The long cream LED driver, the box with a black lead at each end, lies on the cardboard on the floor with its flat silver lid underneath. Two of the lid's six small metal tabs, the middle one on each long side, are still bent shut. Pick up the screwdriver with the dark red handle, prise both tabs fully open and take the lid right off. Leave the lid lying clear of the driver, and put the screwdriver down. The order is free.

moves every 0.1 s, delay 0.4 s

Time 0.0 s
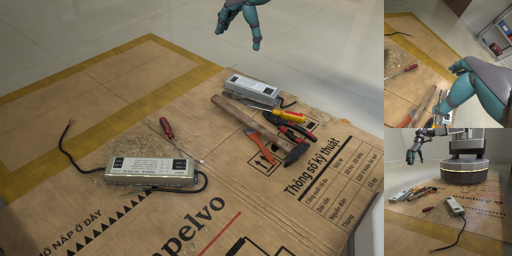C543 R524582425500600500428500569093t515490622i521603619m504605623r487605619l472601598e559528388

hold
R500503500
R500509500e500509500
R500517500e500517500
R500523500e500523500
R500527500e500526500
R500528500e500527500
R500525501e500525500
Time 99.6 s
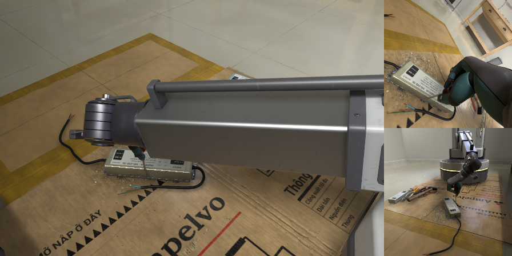C543 R467629381515598509516489598007t513514625i520535604m504537602r491523577l483529564e481575340

R501500499t499534492i499489488
R502499499
R502499498
R502501499
R501504500
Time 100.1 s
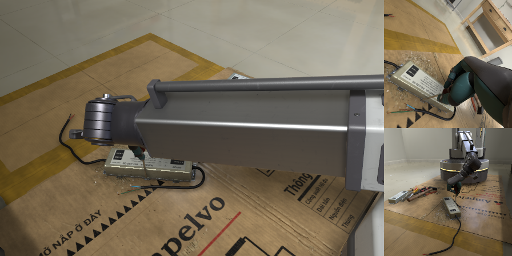C543 R467629381515598509516489598007t514514625i520535604m504537602r491523577l483529564e481575340

R500505500
R500505500
R500503500
R500503500
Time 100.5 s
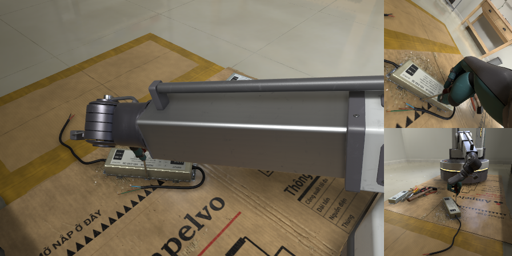C543 R468629380515598509516488598007t513514625i520535603m504537602r491523577l483529564e482576339

hold
hold
R501501501499504500500
R502499502498509500500
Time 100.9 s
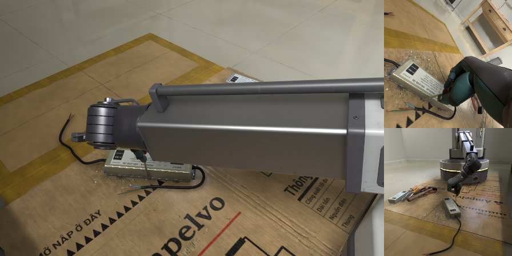C543 R468630380515598509516488598007t513514625i520535603m504537602r491523577l483529564e482576339

R502499503497513500500
R502498502498516500500
R503499501499516500500
R503500501499516500500
R503502501498513499500
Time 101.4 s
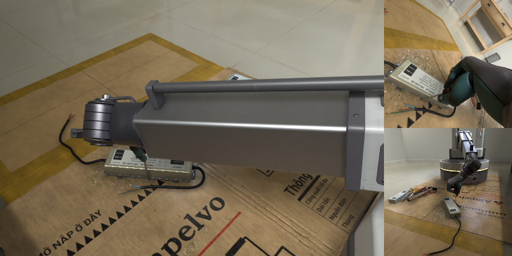C543 R469630381516599505526491596007t513514625i520535603m504537602r491523577l483529564e479576342

R502505501497510499500
R501507501497509499500
R501509500497509499500
R502509499497510499500
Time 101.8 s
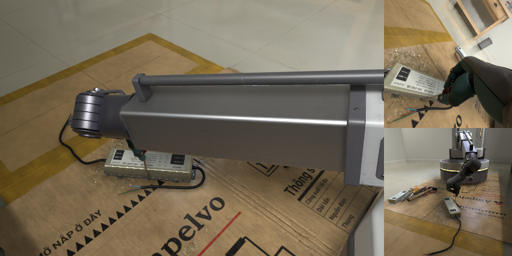C543 R470630381517599500546492588007t513514625i520535603m504537602r491523577l483529564e474576346

R503510498498512498500
R502510499498511498500t506533493i500497498
R501509498498509499500t507533493i499496497
R501509498499505499500t509533493i499494496
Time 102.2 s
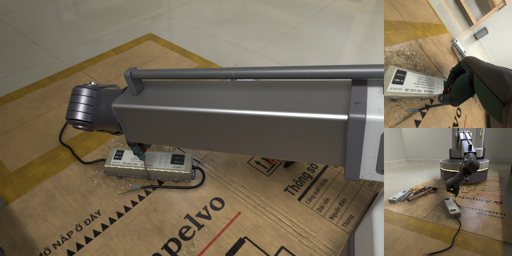C543 R470631381517598494558495581006t511514624i520534603m504537601r491523577l483529564e471576350

R501509499i498493495
Rt510532493i498492494
Ri498491493
R500508499
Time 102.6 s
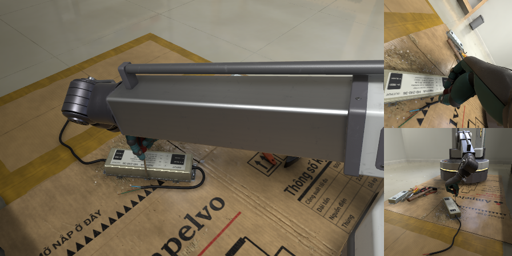C543 R471631381517598489568496574006t511515624i520534602m504537601r491523576l483529564e468576353

R499505499502496500500
R498501498504491500500
R498498498505487501500
R496496499505483501500
R496496500504481501500
R496498500503481501500t505533493i500499497
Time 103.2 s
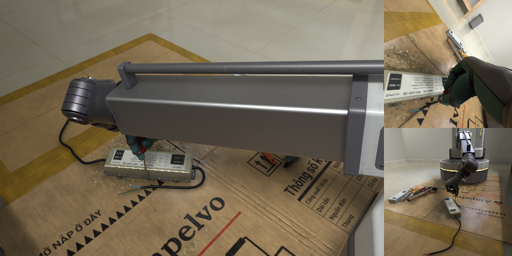C543 R471631381517598491565496576006t513514624i519533603m504536601r490523576l483529564e469576351

R496499499502481501500t504534493i501499496
R496498499501481501500t503534493
R496496499501481501500t501533492i501495493
R496495500501481501500t498532492i500491492
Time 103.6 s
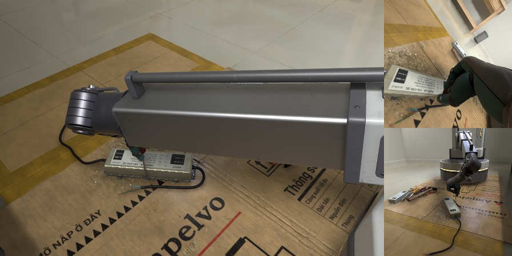C543 R469630381517599501545492589006t514513624i519533603m504536602r491523577l483529564e474576344

R496496499501481500500t496532492i499491493
R497497499501481500500
R497499498501481501500
R497500499501481501500t503531493i499495497
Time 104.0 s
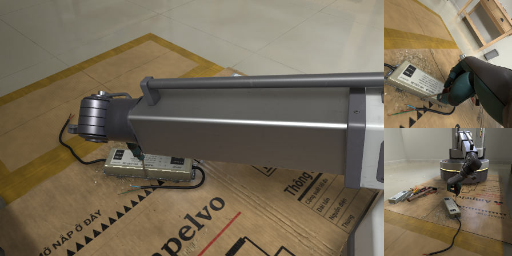C543 R467629381515599506520491598006t516515624i520536603m504537602r491523577l483529564e481574340

R497500498501481500500t503531493i498493496
R497500498500481500500t502531493i497492495
R497499498500481501500t500532493
R497499498501481501500t499532492i497491492
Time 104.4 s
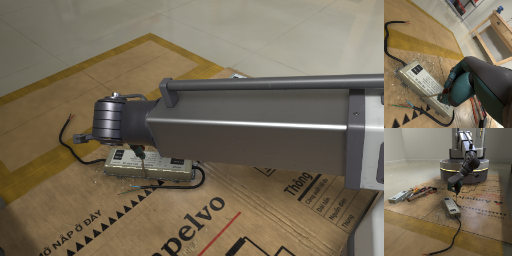C543 R466628380513599512492489599006t514515624i520535603m504537602r491523577l483529564e488574338

R497500498501482501500i498489489
R498500498500484501500
R499500498500489500500
R499500499500493500500
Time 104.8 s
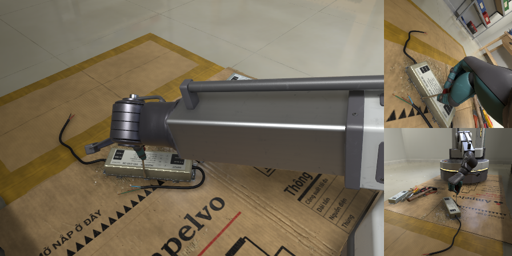C543 R464628380509598516465488593007t514514624i519535604m504536602r491523577l483529564e496574338

hold
hold
hold
hold
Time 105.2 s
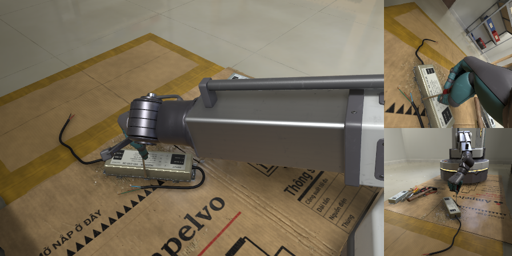C543 R463628379506598518448488584007t513514624i519534603m504536602r491523577l483529564e500574339

Rt502515498i500498495m501494490r501502495
Rt503525495m503492487r502502495
Rt502525495i500498496m503492488r502502496
Rt500524495i500497496r502501498
Rt497523495
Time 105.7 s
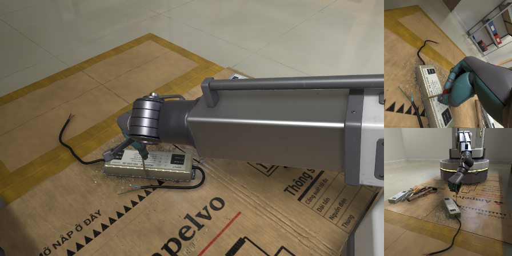C543 R463628379505598518446488583007t513513624i519534603m504536602r491523576l483529564e500574339

Rt496523495
Rt495523495i500497495
hold
hold
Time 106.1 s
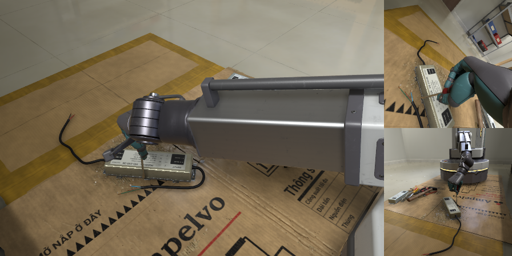C543 R463628379505598518446488584007t515515624i520536602m506537601r492525575l483529564e500574339

hold
Rt510520496i500497496
Rt513520496
R500499500500499500500t516520496i500498496
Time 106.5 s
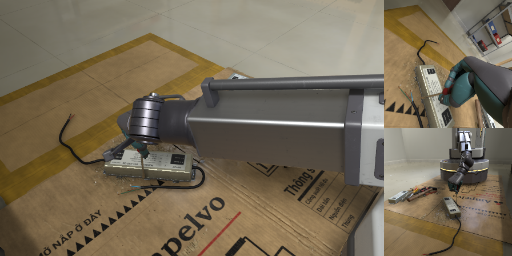C543 R463628379505598518446488584006t512516623i520536601m506537600r492525575l483529564e500574339

R500500500500496500500t513520496m502492490r501501498
R501500500500493499500t508520495i500497495m503494491r501501497
R501500500500490498500t503519495
R501500500500487498500
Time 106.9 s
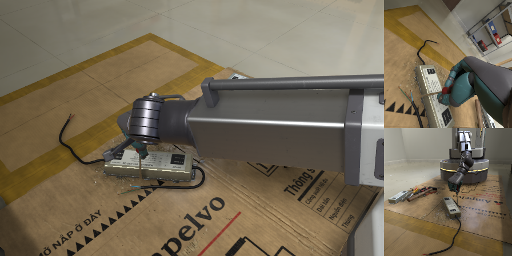C543 R463628379505598518446488583004t520517623i520538600m506535599r492525575l483529564e500574339

R500501500500488498500
R500502500500491499500
R500503500499494500500
R501504500499496500500
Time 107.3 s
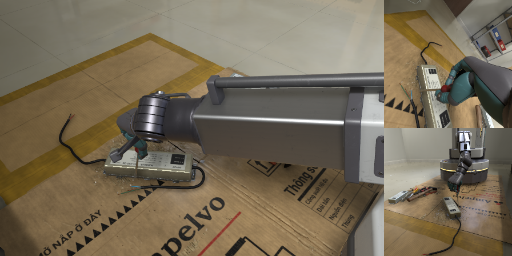C543 R463628379505598519435489575003t523519622i521540599m507534598r492526574l483529564e503574341

R500503500500497500500
R500501499500499500500
hold
R500500500
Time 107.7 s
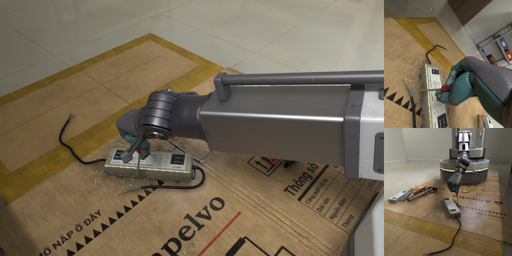C543 R463629379504598519427490568003t523520622i521540599m507534598r492526574l483529564e505574343

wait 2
R496500502498499496500
R491501504495499492500
R488502506493499489500
R487502506493499488500
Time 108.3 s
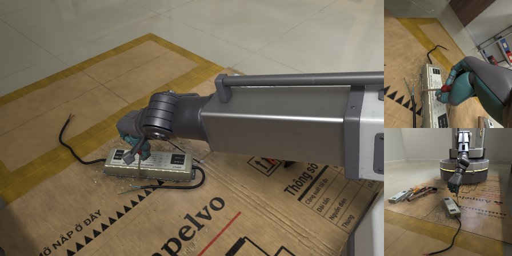C543 R463630379504598519427490567003t523520622i521540599m507534598r492526574l483529564e505575343

R486502506493498488500
R488503505494498490500
R492504504496499493500
R496504502497500496500
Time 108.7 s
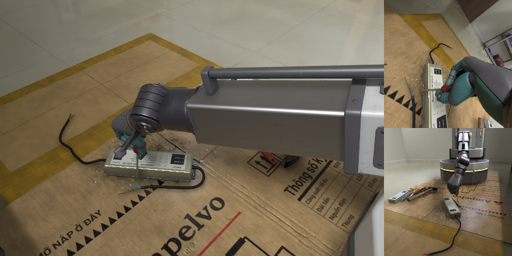C543 R460631380515598512425503567003t523520622i521540599m507534598r492526574l483529564e495572348

R498505501
R500505500
R500503500
hold
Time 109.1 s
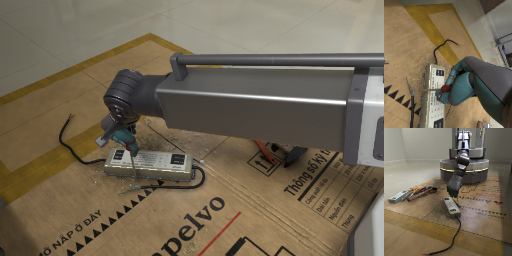C543 R456632382527596506426518564003t523520622i521540599m507534598r492526574l483529564e487572353

hold
hold
Rt504485501i500501505m498506509r499504511l500500506
Rt502481500i499493499m498508510r499506514
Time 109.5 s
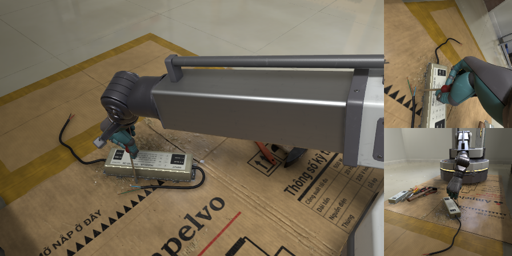C543 R456634382528596505426519564003t523520622i521540599m507534598r492526574l483529564e487573354

Rt501480499m498510511r498507514
Rt496485499i499494500m499505507r499505511l501500505
Rt496493500i500502505m500500503r500501506l501500504
Rt497499501i501507508m500497500r500499504l500500504
Rt498502501i501513510m500497498r500499503l500500503
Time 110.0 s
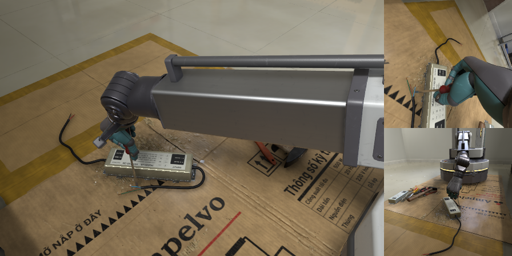C543 R456634382528596505426519564017t526506623i520537601m506540606r491530585l483529569e487573354

Ri500508507r500500504
Rt500502500i500502502r500501504
Ri500497499r500500503
Ri500497498
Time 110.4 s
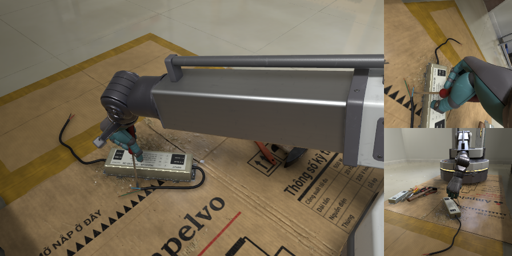C543 R456634382528596505426519564028t522497623i521538606m505541610r491532593l484529574e487573354

R500500500i500496497
Ri500498498
Ri500499499
Ri500501500
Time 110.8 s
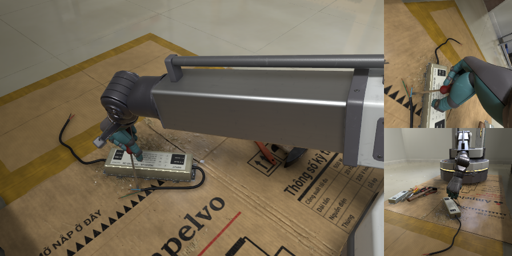C543 R456634382528596505426519564027t521499623i520543610m505540609r491532598l484529576e487573354

hold
hold
R500498496502500501500
R501494489503500504500
